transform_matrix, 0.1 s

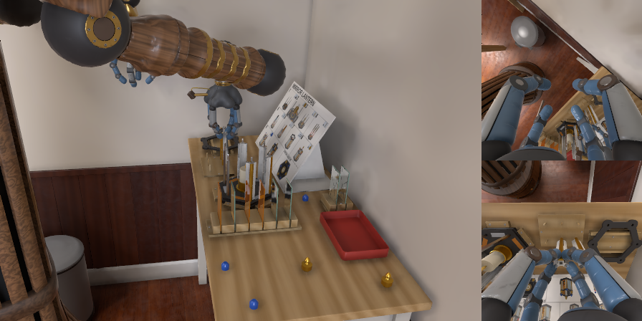R 660 219 138, 0 0 -100, 95 30 0, 21, tips 0 -15 179, 12 0 179, 0 26 179, -28 0 179. L 466 491 299, 1 0 -100, 57 82 0, 66, tips 0 43 179, 42 0 179, 0 -42 179, -42 0 179. Camera -123 -893 694, 55 71 -44, 80 -60 3
right matrix: -0.302 0.953 0.001 0.660 0.953 0.302 0.003 0.219 0.003 0.002 -1.000 0.138; gripper: 0.021; thumb: 0.000 -0.015 0.179; index: 0.012 0.000 0.179; middle: 0.000 0.026 0.179; ring: -0.028 0.000 0.179
left matrix: -0.821 0.571 0.005 0.466 0.571 0.821 -0.005 0.491 -0.007 -0.001 -1.000 0.299; gripper: 0.066; thumb: 0.000 0.043 0.179; index: 0.042 0.000 0.179; middle: 0.000 -0.042 0.179; ring: -0.042 0.000 0.179

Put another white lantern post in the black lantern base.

right matrix: -0.302 0.953 0.001 0.661 0.953 0.302 0.003 0.219 0.002 0.002 -1.000 0.138; gripper: 0.003; thumb: 0.000 0.003 0.169; index: -0.010 0.000 0.163; middle: 0.000 0.000 0.165; ring: -0.002 0.000 0.165
left index: 0.043 0.000 0.179; middle: 0.000 -0.043 0.179; ring: -0.043 0.000 0.179
